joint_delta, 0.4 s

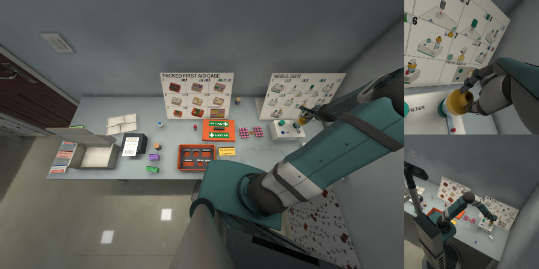R joints 30 31 117 -7 -1, 539 -257 164, 2 -2 -100, 87 -49 3, 0, tips 3 36 124, 28 57 125, 7 45 70. Torso joints 694. Base. Camera -4 190 822, 39 12 -92, 29 -96 0

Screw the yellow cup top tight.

R500501500499500500t513508498i494492497m500500499 B500500500
